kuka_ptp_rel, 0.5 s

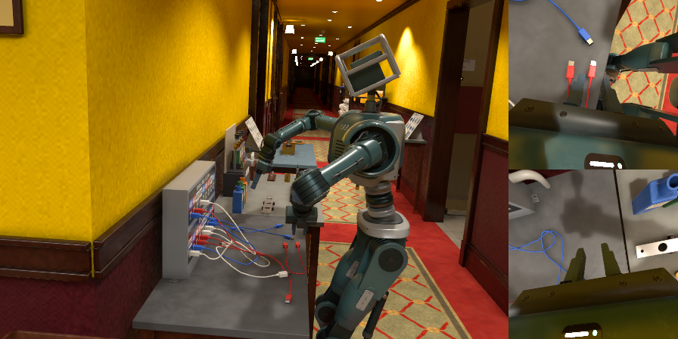R joints 98 62 -112 119 68 -65 62, 459 -266 160, 34 0 -94, 0 -100 0, 29. L joints 69 52 -112 135 49 -39 6, 257 57 73, 3 -57 -82, -100 -6 0, 29. Torso joints 445. Base. Camera 287 1739 645, 8 -98 -20, -99 -9 4

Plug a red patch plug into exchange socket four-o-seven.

R: PTP_REL {A1 -0.01, A2 0.03, A3 0.00, A4 -0.04, A5 0.03, A6 0.04, A7 -0.07}
L: PTP_REL {A1 -3.69, A2 -2.50, A3 0.85, A4 -2.33, A5 -4.60, A6 -0.12, A7 2.54}
